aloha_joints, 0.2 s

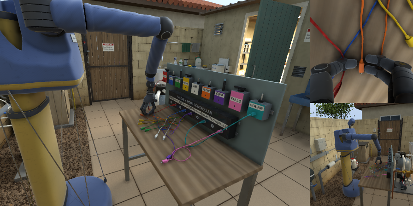R joints 92 -4 -134 90 -48 6 -20, 643 125 8, -8 -3 -100, -91 -40 9, 19, tips 0 -22 159, 15 19 160, -15 19 160. Torso joints 867. Base. Camera 278 -1074 550, 31 89 -33, 94 -33 2
[1.598, -0.062, -2.335, 1.569, -0.833, 0.110, -0.350, 0.12, 0.000, -0.022, 0.159, 0.015, 0.019, 0.160, -0.015, 0.019, 0.160, 0.867, 0.000, 0.000, 0.000]

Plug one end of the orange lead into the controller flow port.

[1.567, -0.039, -2.300, 1.570, -0.865, 0.059, -0.371, 0.07, 0.000, -0.018, 0.158, 0.015, 0.014, 0.160, -0.015, 0.014, 0.160, 0.869, 0.000, 0.000, 0.000]
